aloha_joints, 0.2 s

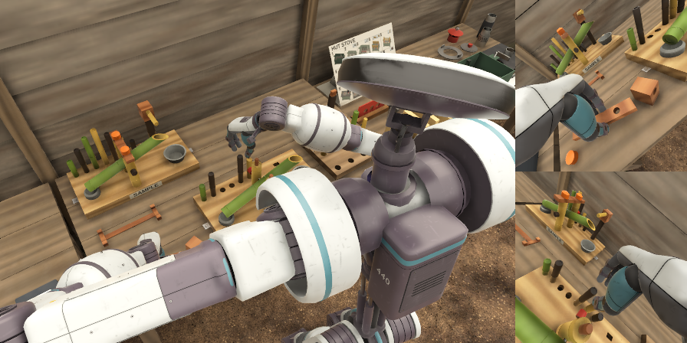R joints 54 22 -57 114 26 -86 41, 605 86 986, 1 0 -100, 90 43 1, 35, tips 21 30 153, 30 85 155, 5 86 154. L joints 51 96 -92 128 3 -30 86, 373 467 848, 1 -1 -100, -100 2 -1, 24, tips 21 -35 153, 30 -79 155, 6 -80 154. Torso joints 552. Base. Camera -297 423 1985, 60 -26 -76, -39 -92 1
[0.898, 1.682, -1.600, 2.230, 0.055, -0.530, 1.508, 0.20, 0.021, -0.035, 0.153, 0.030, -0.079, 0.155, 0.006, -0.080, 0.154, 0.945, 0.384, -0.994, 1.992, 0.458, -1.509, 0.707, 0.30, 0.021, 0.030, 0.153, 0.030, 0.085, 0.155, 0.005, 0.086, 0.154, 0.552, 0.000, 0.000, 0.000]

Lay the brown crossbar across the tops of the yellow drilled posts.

[0.904, 1.701, -1.528, 2.291, 0.255, -0.489, 1.225, 0.08, 0.024, -0.063, 0.144, 0.030, -0.061, 0.149, 0.007, -0.072, 0.151, 0.928, 0.468, -0.945, 2.026, 0.518, -1.484, 0.668, 0.29, 0.021, 0.029, 0.153, 0.030, 0.085, 0.155, 0.005, 0.087, 0.154, 0.553, 0.000, 0.000, 0.000]
